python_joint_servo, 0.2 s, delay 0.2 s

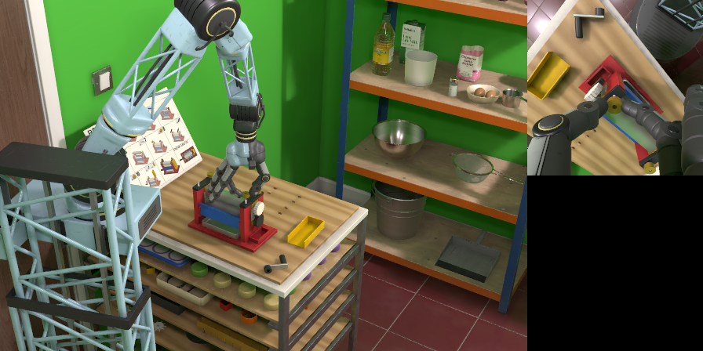R joints 78 33 48 132 -45 34 -110, 428 -276 203, -1 2 -100, -42 91 2, 17, tips 0 -22 175, 30 105 172, 0 19 177, -30 99 175. Torso joints 685. Base. Camera -1330 -820 1347, 83 23 -51, 27 -96 0
arm.servo_j([1.361, 0.571, 0.834, 2.310, -0.783, 0.595, -1.920])
arm.gripper.move(0.017)
arm.move_thumb(0.000, -0.022, 0.175)
arm.move_index(0.030, 0.105, 0.172)
arm.move_middle(0.000, 0.019, 0.177)
arm.move_ring(-0.030, 0.099, 0.175)
torso.move(0.685)
base.move(0.000, 0.000, 0.000)

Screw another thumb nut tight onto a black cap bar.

arm.servo_j([1.356, 0.586, 0.826, 2.312, -0.810, 0.584, -1.943])
arm.gripper.move(0.003)
arm.move_thumb(0.000, -0.008, 0.170)
arm.move_index(0.030, 0.108, 0.169)
arm.move_middle(0.000, -0.002, 0.169)
